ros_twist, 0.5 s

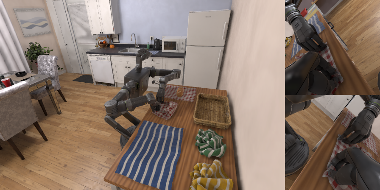R 290 -256 874, 0 0 -100, 1 100 0, 0, tips 15 49 122, 21 62 125, 4 60 125, -12 57 122, -28 60 110. L 290 -95 875, 1 -3 -100, 1 100 -3, 0, tips 16 -41 121, 23 -53 127, 4 -48 124, -13 -47 122, -27 -49 110. Base. Camera 674 -1342 1674, -36 80 -48, 92 38 -6

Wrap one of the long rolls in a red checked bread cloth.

right_twist: {linear: {x: 0.000, y: 0.001, z: 0.000}, angular: {x: 0.00, y: 0.00, z: 0.00}}
right_gripper: {position: 0.000}
right_thumb: {thumb_x: 0.000, thumb_y: 0.000, thumb_z: 0.000}
right_index: {index_x: 0.000, index_y: 0.000, index_z: 0.000}
right_middle: {middle_x: 0.000, middle_y: 0.000, middle_z: 0.000}
right_ring: {ring_x: 0.000, ring_y: 0.000, ring_z: 0.000}
right_little: {little_x: 0.000, little_y: 0.000, little_z: 0.000}
left_twist: {linear: {x: 0.000, y: 0.000, z: 0.000}, angular: {x: 0.00, y: 0.00, z: 0.00}}
left_gripper: {position: 0.000}
left_thumb: {thumb_x: 0.000, thumb_y: -0.005, thumb_z: -0.001}
left_index: {index_x: -0.001, index_y: 0.003, index_z: -0.002}
left_middle: {middle_x: 0.000, middle_y: 0.006, middle_z: 0.001}
left_ring: {ring_x: 0.000, ring_y: 0.000, ring_z: 0.000}
left_little: {little_x: 0.000, little_y: 0.000, little_z: 0.000}
cmd_vel: {linear: {x: 0.000, y: 0.000}, angular: {z: 0.000}}
